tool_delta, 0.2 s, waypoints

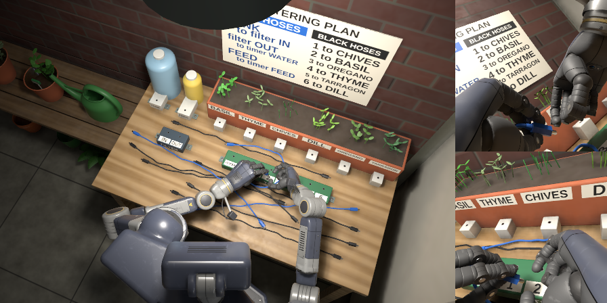R 135 1421 561, -75 62 24, 39 12 91, 14, tips 17 26 106, 17 67 107, 7 43 74, -10 40 66, -21 39 59. L 103 1403 574, 69 57 45, -48 82 -32, 0, tips 15 -40 124, 26 -59 127, 6 -49 124, -10 -44 55, -22 -42 51. Base. Camera 2372, -1 91 42, 100 2 0

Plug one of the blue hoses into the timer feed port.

R502501503494502494499t500500500i500500500m500500500r500500500l500500500 L500500500500500500500t502488496i496513496m499503499r500501500l500500500 B500500500
